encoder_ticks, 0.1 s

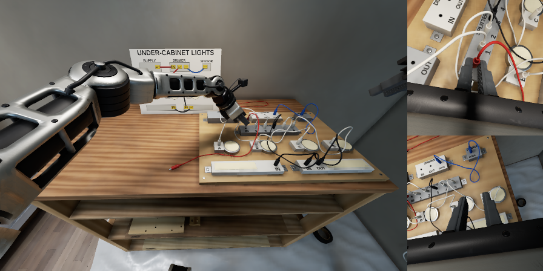R joints 120 70 -98 92 -90 76 18, 531 -400 254, 57 5 -82, 8 -100 0, 26. L joints 96 7 -111 57 -48 38 142, 602 -88 79, 24 -65 -73, -94 -34 0, 11. Torso joints 398. Base. Head 8 41. Camera 123 12 399, 75 11 -66, 15 -99 0
3408,2850,930,3094,1029,2908,2247,26,3137,2125,781,2694,1505,2480,3660,11,398,0,0,2048,2145,2515

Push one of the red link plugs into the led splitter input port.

3408,2850,930,3094,1029,2908,2247,26,3135,2126,783,2694,1505,2478,3658,0,398,0,0,2048,2145,2515
